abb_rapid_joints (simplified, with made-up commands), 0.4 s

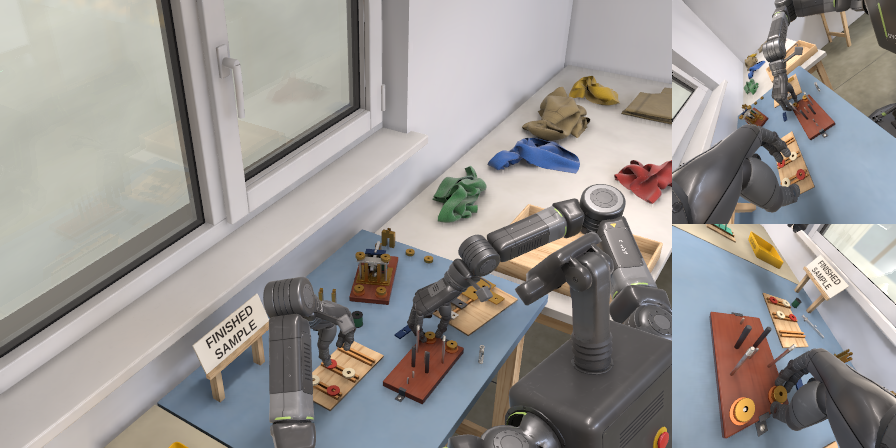R joints 124 41 -107 115 92 -45 20, 474 -49 34, 1 1 -100, 54 84 1, 20, tips 15 28 125, 24 64 126, 6 63 126, -9 41 66, -21 39 60. L joints 106 60 -56 97 119 -95 -27, 452 255 191, 0 0 -100, -25 97 0, 39, tips 15 -20 125, 24 -74 125, 7 -74 126, -10 -40 66, -22 -39 59. Torso joints 161. Base. Camera -361 931 1167, 64 -54 -54, -67 -75 -4
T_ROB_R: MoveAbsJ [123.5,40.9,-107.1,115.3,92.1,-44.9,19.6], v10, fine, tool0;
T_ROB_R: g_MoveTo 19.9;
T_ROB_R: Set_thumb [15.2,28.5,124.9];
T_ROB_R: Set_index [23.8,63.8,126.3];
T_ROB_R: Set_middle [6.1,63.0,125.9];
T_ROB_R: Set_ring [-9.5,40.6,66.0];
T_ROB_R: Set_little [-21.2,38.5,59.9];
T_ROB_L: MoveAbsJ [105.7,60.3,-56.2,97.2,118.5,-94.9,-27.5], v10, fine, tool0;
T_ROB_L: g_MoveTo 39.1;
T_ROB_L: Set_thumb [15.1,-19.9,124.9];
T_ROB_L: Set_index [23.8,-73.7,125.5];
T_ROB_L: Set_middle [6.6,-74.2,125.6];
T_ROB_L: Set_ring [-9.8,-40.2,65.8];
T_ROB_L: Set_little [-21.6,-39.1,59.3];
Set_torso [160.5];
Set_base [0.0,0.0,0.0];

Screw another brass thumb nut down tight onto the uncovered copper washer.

T_ROB_R: MoveAbsJ [123.8,40.8,-107.4,115.7,91.0,-45.1,21.4], v10, fine, tool0;
T_ROB_R: g_MoveTo 2.1;
T_ROB_R: Set_thumb [17.2,54.7,115.4];
T_ROB_R: Set_index [21.9,51.2,121.3];
T_ROB_R: Set_middle [6.1,53.4,121.1];
T_ROB_R: Set_ring [-10.5,40.6,63.0];
T_ROB_R: Set_little [-20.2,38.5,56.9];
T_ROB_L: MoveAbsJ [105.7,60.3,-56.2,97.3,118.5,-94.9,-27.4], v10, fine, tool0;
T_ROB_L: g_MoveTo 39.2;
T_ROB_L: Set_thumb [14.9,-19.9,125.0];
T_ROB_L: Set_index [23.8,-73.8,125.5];
T_ROB_L: Set_ring [-9.8,-40.1,65.2];
T_ROB_L: Set_little [-21.5,-39.3,59.5];
